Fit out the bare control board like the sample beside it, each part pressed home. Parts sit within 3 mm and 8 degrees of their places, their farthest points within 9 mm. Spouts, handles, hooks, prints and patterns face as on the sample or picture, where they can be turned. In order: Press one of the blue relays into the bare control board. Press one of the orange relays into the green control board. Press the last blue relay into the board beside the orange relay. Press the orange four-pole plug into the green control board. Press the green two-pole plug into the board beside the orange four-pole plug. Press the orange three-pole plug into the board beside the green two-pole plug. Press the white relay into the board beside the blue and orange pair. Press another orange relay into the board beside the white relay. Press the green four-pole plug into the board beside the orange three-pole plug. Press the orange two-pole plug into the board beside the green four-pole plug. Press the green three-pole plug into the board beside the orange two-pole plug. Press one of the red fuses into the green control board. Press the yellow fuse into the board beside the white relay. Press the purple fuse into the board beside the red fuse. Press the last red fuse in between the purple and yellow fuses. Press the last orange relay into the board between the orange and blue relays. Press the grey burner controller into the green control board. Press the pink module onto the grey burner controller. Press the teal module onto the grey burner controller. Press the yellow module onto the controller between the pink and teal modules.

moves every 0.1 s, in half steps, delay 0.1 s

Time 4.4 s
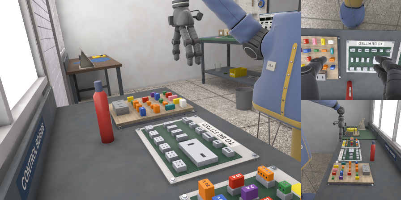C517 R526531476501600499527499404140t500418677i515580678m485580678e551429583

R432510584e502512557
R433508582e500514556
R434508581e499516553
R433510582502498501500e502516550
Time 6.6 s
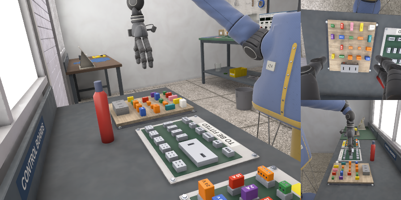C517 R485538527500600500529500404140t500418677i515580678m485580678e552439614

hold
R505488503t500507500i500494500m500494500
R509480508t500513500i500488500m500488500
R516478516500506500500i500488500m500488500
R518482523500514500500t500507500i500488500m500488500
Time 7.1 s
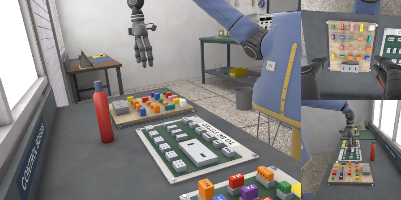C517 R486536528500600500529500404127t500425677i515574678m485574678e553438615

R521488526500522500500t500504500i500488500m500488500
R521492526500526500500t500504500i500488500m500488500
R522496528500526500500t500506499i500488500m500488500e512506528
R522496528500526500500t500508499i500488500m500488500
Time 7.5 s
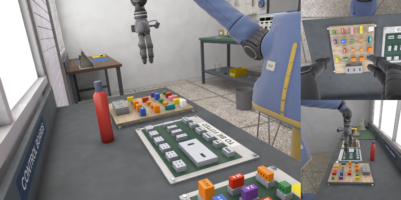C517 R489534533500600500516500401104t500433677i515559678m485559678e556439621

R523496526502526501500t500509500i500488500m500488500
R521498526500526500500t500509500i500488500m500488500
R521500526501526498500t500509500i500488500m500488500
R522504528501526498500t500509500i500488500m500488500
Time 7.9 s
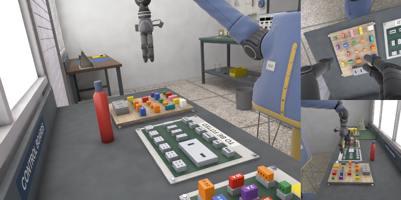C517 R493534539499600500497500400080t500443677i515545678m485545678e559440628

R522506525500526500500t500512500i500488500m500488500
R520508524500526500500t500512500i500488500m500488500
R515516520500526500500t500512500i500495500m500495500e503516524
R511524512500526500500t500512500i500495500m500495500
